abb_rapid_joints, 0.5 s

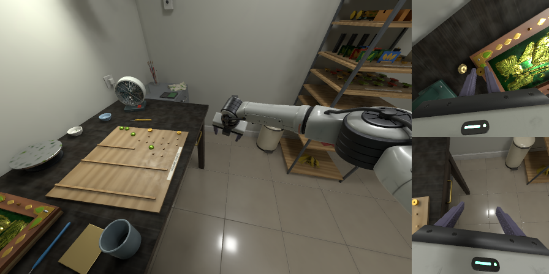R joints 92 3 -109 58 -107 58 79, 688 -21 86, 52 0 -85, -22 -97 -14, 96. L joints 96 128 -94 52 86 -88 167, -74 793 83, 0 0 -100, 90 -44 0, 25. Torso joints 299. Base. Camera 154 11 527, 75 10 -65, 14 -99 0
T_ROB_R: MoveAbsJ [92.0,3.5,-108.6,57.9,-107.3,58.4,79.1], vmax, fine, tool0;
T_ROB_R: g_MoveTo 96.1;
T_ROB_L: MoveAbsJ [96.4,128.4,-94.2,51.9,86.5,-88.0,167.3], vmax, fine, tool0;
T_ROB_L: g_MoveTo 24.8;
Set_torso [299.1];
Set_base [0.0,0.0,0.0];

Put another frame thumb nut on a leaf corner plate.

T_ROB_R: MoveAbsJ [92.1,3.7,-108.6,58.2,-107.4,58.4,79.3], vmax, fine, tool0;
T_ROB_L: MoveAbsJ [97.8,121.3,-95.2,40.3,86.5,-87.6,162.9], vmax, fine, tool0;
T_ROB_L: g_MoveTo 0.0;
Set_base [0.3,0.0,0.0];
